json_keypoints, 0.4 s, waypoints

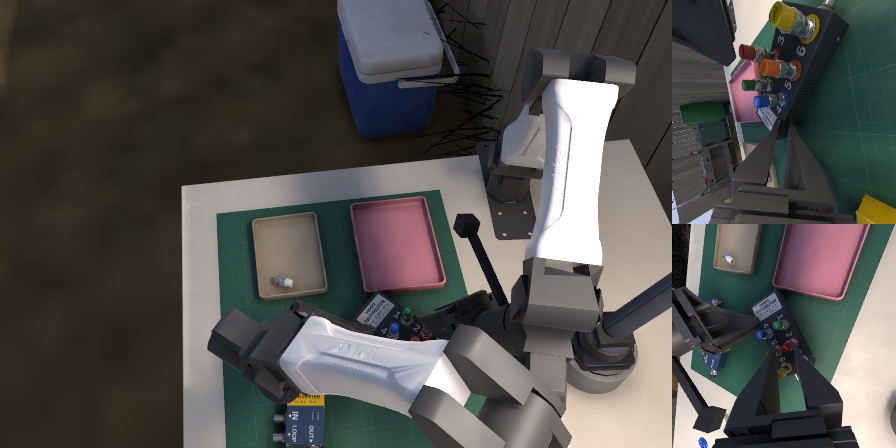R 221 -33 908, 43 -23 -87, -81 -52 -26, 23. L 305 -34 854, -39 -67 -63, 32 55 -77, 15. Camera 364 369 1719, -2 -56 -83, -100 4 0
{"right": {"points": [169.6, -4.7, 1012.2, 238.9, -21.5, 913.3, 203.6, -43.9, 901.9]}, "left": {"points": [351.8, 46.1, 929.6, 310.8, -24.8, 840.2, 299.8, -43.9, 867.2]}}

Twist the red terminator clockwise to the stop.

{"right": {"points": [194.3, -42.4, 1032.8, 243.8, -31.3, 921.9, 201.8, -32.5, 911.5]}, "left": {"points": [351.7, 46.1, 929.8, 310.7, -24.7, 840.3, 299.8, -43.7, 867.1]}}
